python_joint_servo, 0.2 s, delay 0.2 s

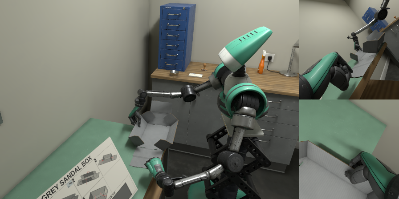R joints 59 5 -31 53 35 -83 32, 618 -58 45, -40 29 -87, 90 -3 -43, 0, tips 16 38 123, 21 50 125, 3 49 124, -12 48 121, -28 49 109. L joints 18 33 12 64 114 -87 -95, 491 331 44, 34 -66 -67, -29 60 -74, 0, tips 21 -44 80, 17 -47 124, 7 -43 75, -10 -41 66, -22 -39 60. Torso joints 263. Base. Camera 438 1374 926, 7 -90 -43, -100 -8 2
right.servo_j([1.030, 0.090, -0.543, 0.930, 0.602, -1.447, 0.558])
right.gripper.move(0.000)
right.move_thumb(0.016, 0.038, 0.123)
right.move_index(0.021, 0.050, 0.125)
right.move_middle(0.003, 0.049, 0.124)
right.move_ring(-0.012, 0.048, 0.121)
right.move_little(-0.028, 0.049, 0.109)
left.servo_j([0.306, 0.576, 0.216, 1.113, 1.988, -1.516, -1.659])
left.gripper.move(0.000)
left.move_thumb(0.021, -0.044, 0.080)
left.move_index(0.017, -0.047, 0.124)
left.move_middle(0.007, -0.043, 0.075)
left.move_ring(-0.010, -0.041, 0.066)
left.move_little(-0.022, -0.039, 0.060)
torso.move(0.263)
base.move(0.000, 0.000, 0.000)

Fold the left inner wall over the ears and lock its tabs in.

right.servo_j([1.026, 0.088, -0.545, 0.922, 0.599, -1.437, 0.555])
right.move_thumb(0.019, 0.066, 0.109)
right.move_index(0.019, 0.030, 0.115)
right.move_middle(0.005, 0.041, 0.119)
right.move_ring(-0.011, 0.044, 0.119)
left.servo_j([0.307, 0.576, 0.216, 1.111, 1.988, -1.516, -1.659])
left.move_thumb(0.021, -0.044, 0.081)
left.move_index(0.018, -0.047, 0.125)
left.move_ring(-0.009, -0.040, 0.067)
base.move(0.000, 0.000, 0.001)
